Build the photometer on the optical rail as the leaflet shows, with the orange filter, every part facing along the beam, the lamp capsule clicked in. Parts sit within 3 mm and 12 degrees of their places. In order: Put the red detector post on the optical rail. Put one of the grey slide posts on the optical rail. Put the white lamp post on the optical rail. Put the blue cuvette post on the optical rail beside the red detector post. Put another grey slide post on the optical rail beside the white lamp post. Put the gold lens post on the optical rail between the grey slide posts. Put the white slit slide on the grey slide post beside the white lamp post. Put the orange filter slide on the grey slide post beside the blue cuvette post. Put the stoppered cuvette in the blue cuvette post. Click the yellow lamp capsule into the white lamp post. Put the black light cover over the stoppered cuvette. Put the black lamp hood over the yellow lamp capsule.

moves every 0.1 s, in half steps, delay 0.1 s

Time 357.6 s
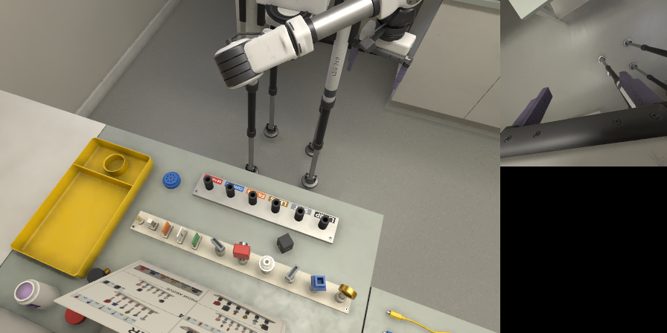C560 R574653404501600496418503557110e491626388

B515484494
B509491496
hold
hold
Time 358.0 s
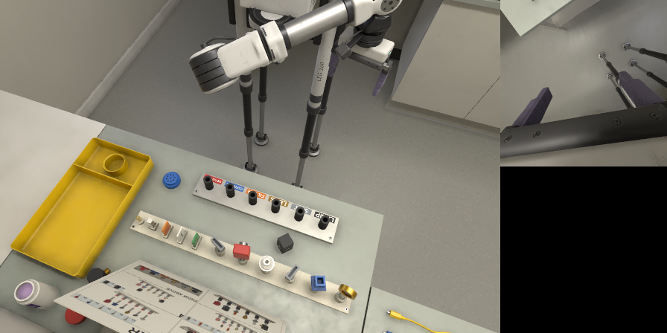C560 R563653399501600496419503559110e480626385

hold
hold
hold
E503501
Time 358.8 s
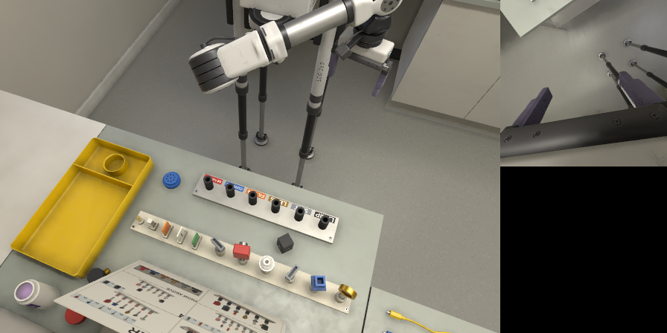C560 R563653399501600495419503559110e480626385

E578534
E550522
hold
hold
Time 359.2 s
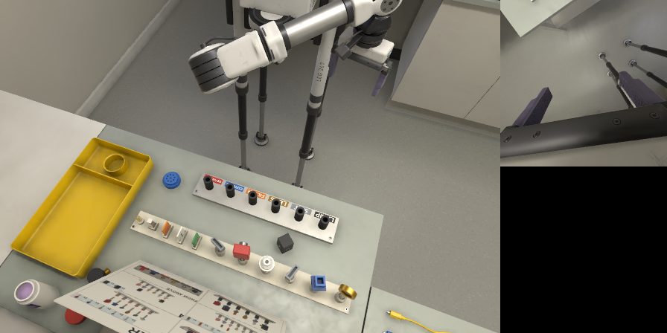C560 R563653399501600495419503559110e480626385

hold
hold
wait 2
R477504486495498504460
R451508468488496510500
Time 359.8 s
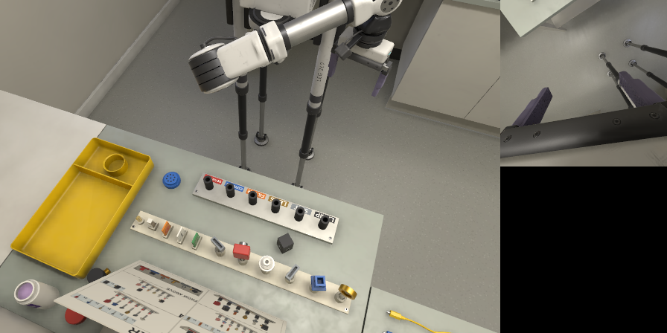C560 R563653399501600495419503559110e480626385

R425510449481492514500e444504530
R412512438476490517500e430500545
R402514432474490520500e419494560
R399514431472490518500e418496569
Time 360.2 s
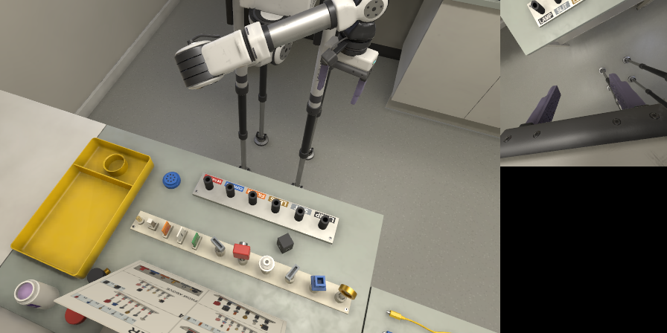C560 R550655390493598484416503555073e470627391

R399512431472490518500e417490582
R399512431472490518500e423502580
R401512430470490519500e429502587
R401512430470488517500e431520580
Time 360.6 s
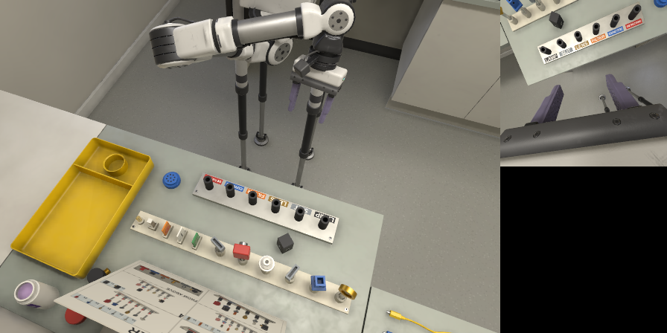C560 R530658376483592465412502548070e453627406

R401510430470488517500
R404510432471488515500
R406512433471490515500
R413510437472490512500
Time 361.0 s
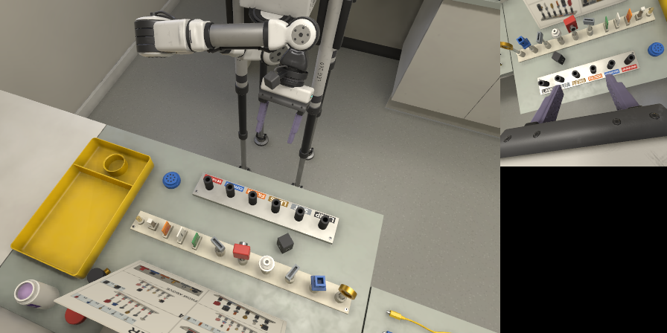C560 R510660363476581446409500541070e440633420

R432506453477492509500
R455504467483494507500
R479502483
hold
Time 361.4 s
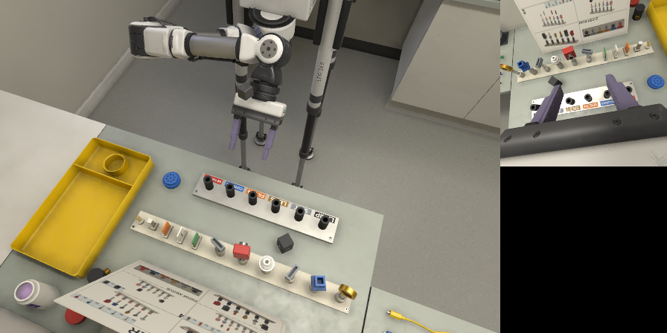C560 R496662353474569433407500536070e432643430

hold
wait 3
R502500499
hold
hold
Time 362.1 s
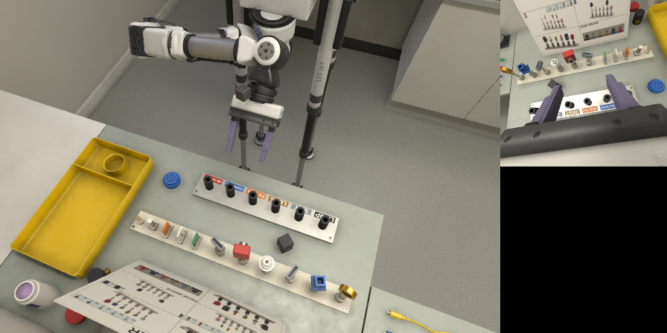C560 R496662352474568432407500536070e432644431

hold
R500506492500492500482
R497510482500482500500
R494516473499472498500
R495520466501466498500
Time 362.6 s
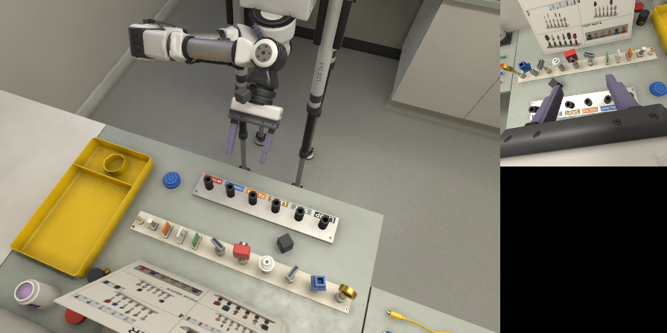C560 R495663350478568431405500530070e431646431

R496524464502462499500
R496524464502460499500
R494524464500460500500
R494524464500460500500
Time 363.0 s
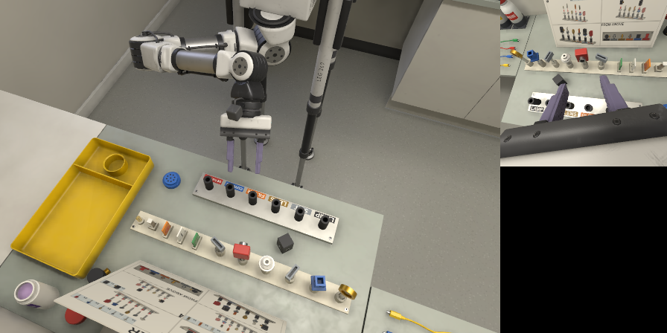C560 R494667343496570428400500506052e428658435

R494524464502462499500
R494524464502462499500
R494524464502460499500
R494524464500460500500
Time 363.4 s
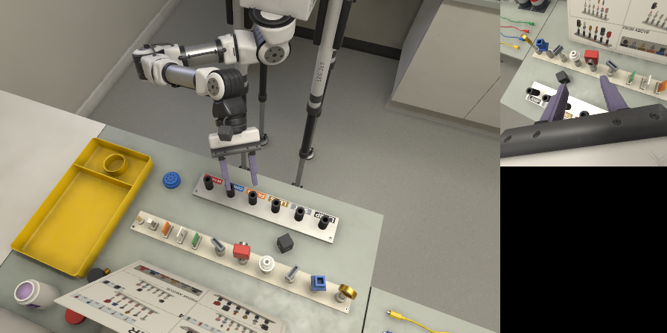C560 R493672336515571431402500479052e427669435

R495524466500460500500
R495524466500460500500
R493522467502460501500
R493522467502460501500
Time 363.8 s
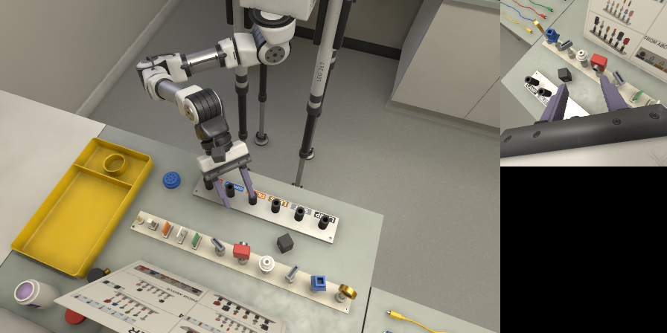C560 R492677329534571438412500452052e428677433

R493524469501462502500
R493524469501462502500
R491524469501460502500
R491522467501460502500
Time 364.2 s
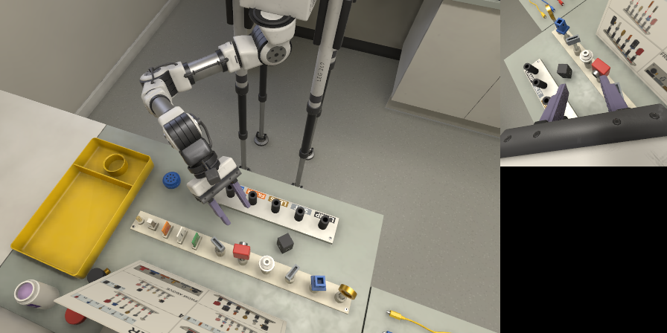C560 R490682322548572451428500430052e431681426

R489524468501462502500
R491524467501462502500
R489524468501460502500
R489522470501462502500
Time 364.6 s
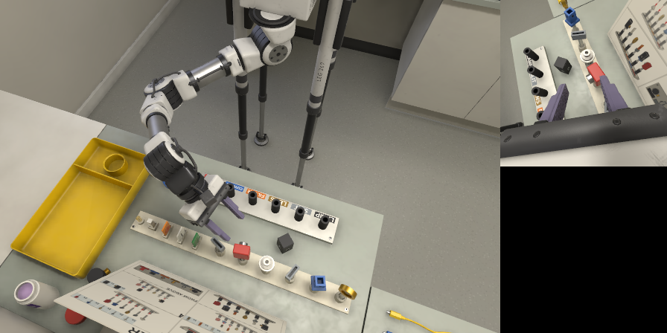C560 R488687316559573466450500413052e436682416

R490522472501464502500
R491520476501468502500
R493514481499476502500
R495508489499486502500
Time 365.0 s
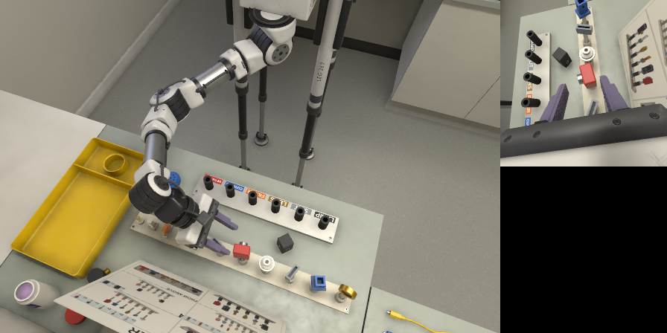C560 R486691310565574483475500403052e442680405

hold
R499502498
hold
hold
hold
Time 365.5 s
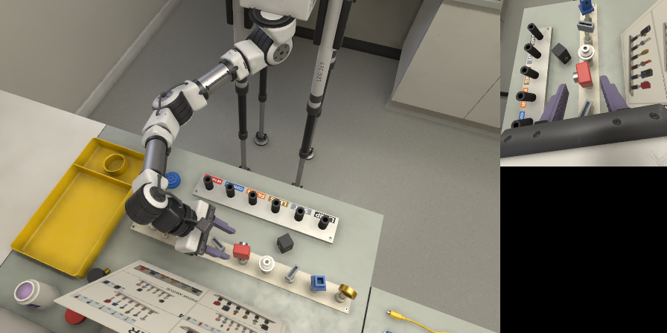C560 R486692309566574487481500402052e444679402

R516518499
R533536499
R541546497
R536540496
R532538495499500498500
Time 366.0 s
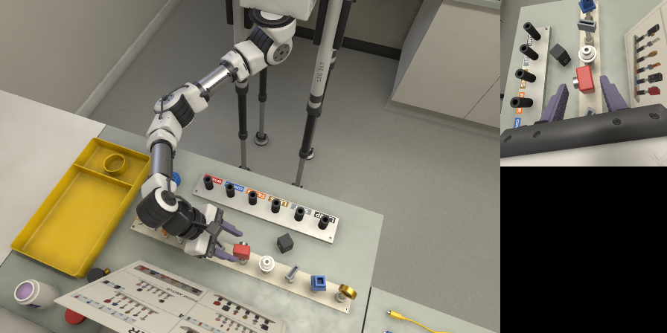C560 R491698308565574487481500402052e445682402

R526532495
R515522496
hold
hold
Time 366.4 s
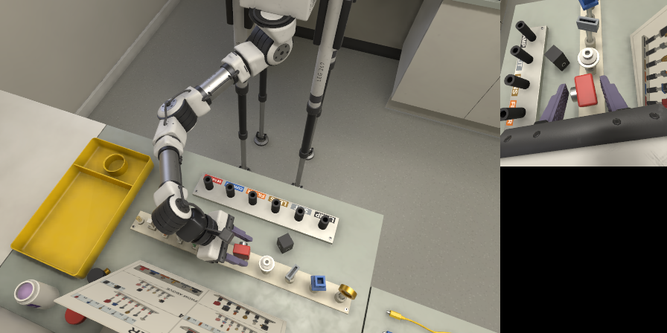C560 R496704307566574487481500402052e446686401

R501498502500500500460
R500500500500500500460
R500500500500500500460
hold
R500500500500498500460
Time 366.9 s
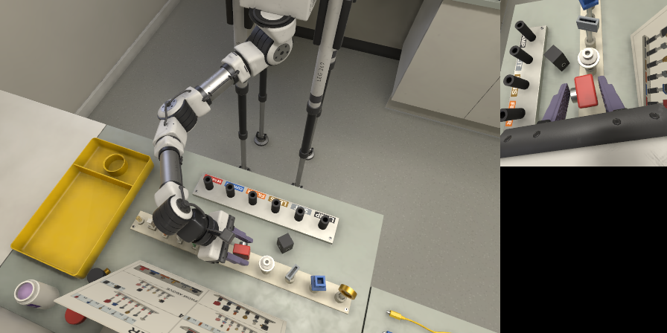C560 R496704307566574487481500402040e446686401

R500500500500500500466
R500498500
R500486500
R500470500
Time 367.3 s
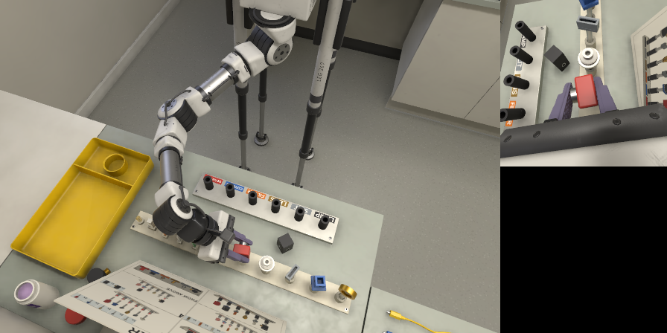C560 R496704307566574487481500402034e446686401

R499458502
R497456505500504500500
R491464513500516500500
R486474525502528499500
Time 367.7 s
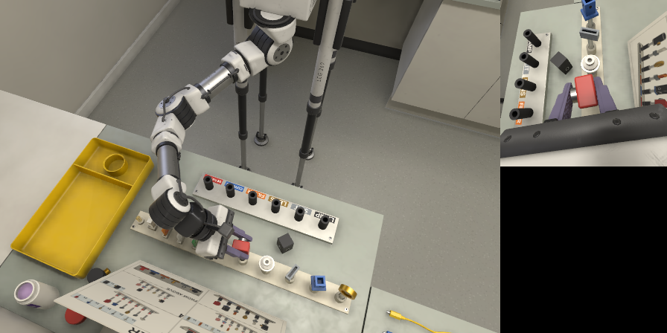C560 R496697308566574485479500402034e445683401

R481484535500536500500
R480490539500540500500
R478494540500540500500e465522568
R478494540502540499500e469518567
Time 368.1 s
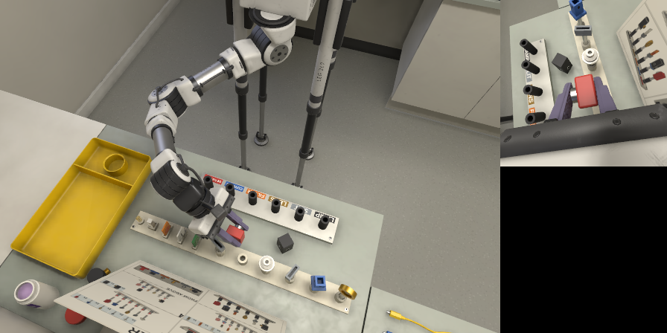C560 R492693315559574469454499411034e438684412

R477494538502540499500
R476494540500540500500
R476494540500540500500
R476494540500540500500
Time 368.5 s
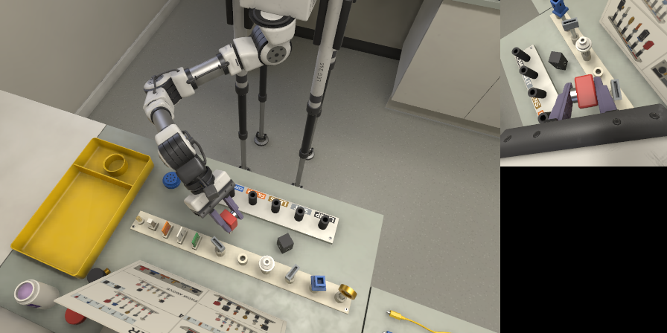C560 R487692323549574454431500427034e432687426

R476494540502540499500
R476494540502542499500
R474494541500542500500
R475494543500540500500
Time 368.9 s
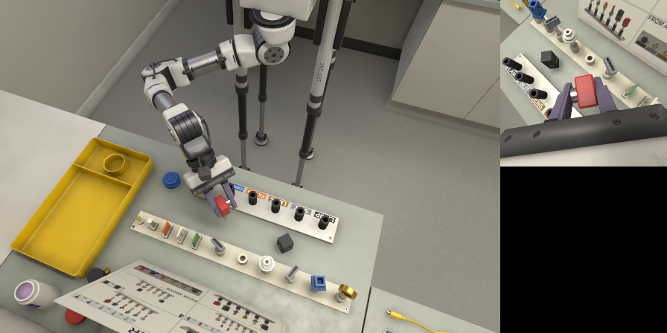C560 R483691331533574442413500450034e428686438

R475496543500540500500
R475496543502540501500e494492537
R475494543502542501500e495490533
R473494543502542499500e494486537
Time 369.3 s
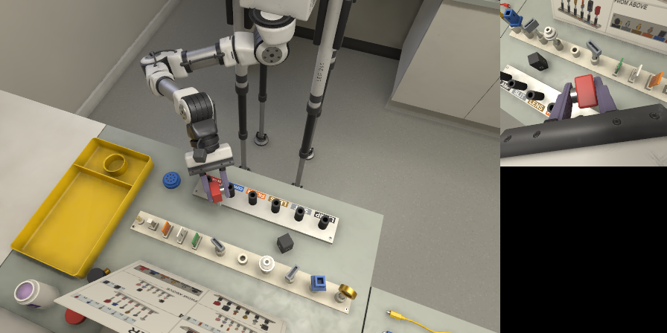C560 R477690339516574435403500477034e426684448

R473494545500542500500e495482535
R473494545500540500500
R475494545501540502500
R475494543502540501500
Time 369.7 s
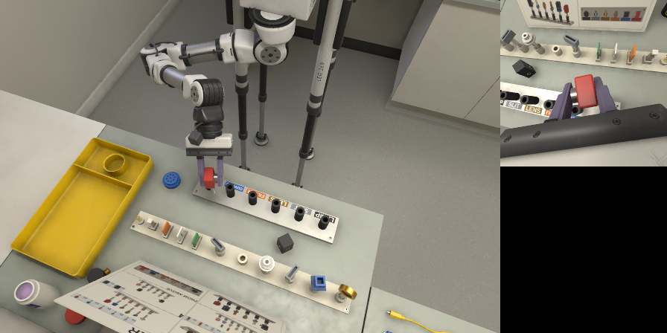C560 R472689348496574433400500506034e425681455

R475494543502540499500
R478496540500536500500
R485496529500526500500
R490498517502516499500
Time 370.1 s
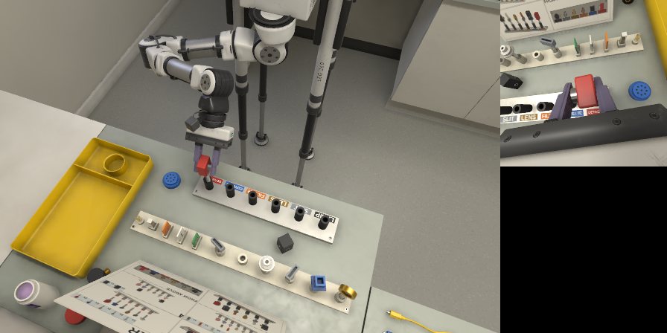C560 R467688357479574436405500531034e425677458

R494498508
hold
hold
hold
R500510500498502501500
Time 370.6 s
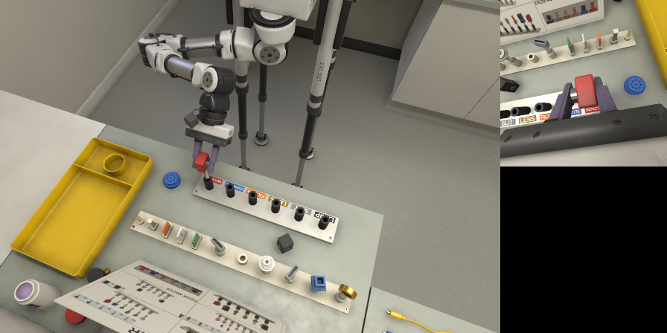C560 R466688358477575438407500536034e425676459

R501520502496502501500
R501524502
R501524502
R500528500
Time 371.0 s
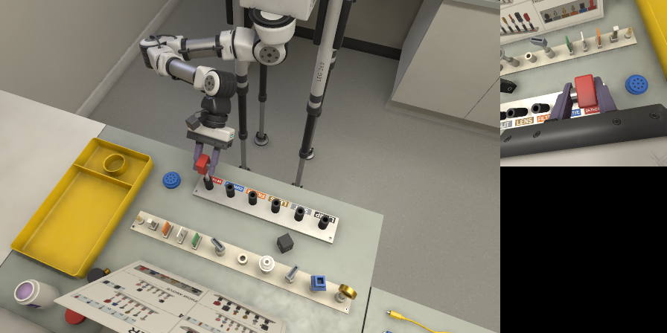C560 R466692358476574437407501537034e425678460

R500536500
R501536502
R501532502
R501520502
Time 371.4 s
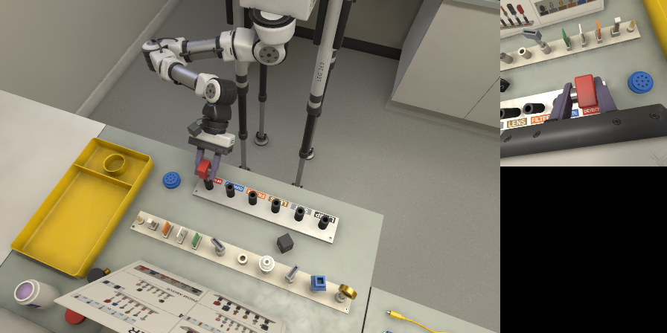C560 R466698358475574437407500537034e426682462

hold
R500502500
hold
hold
R500502500502500499514
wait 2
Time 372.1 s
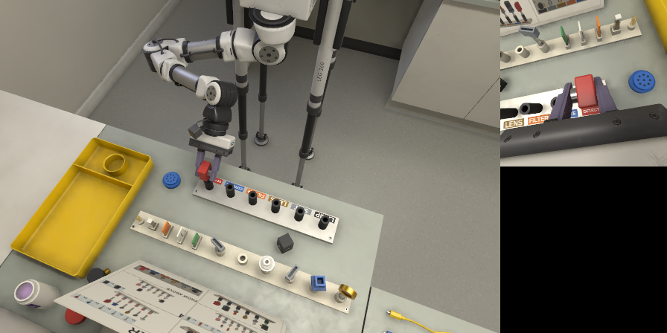C560 R466700358476574437407501537034e426684462

hold
hold
hold
R500486500
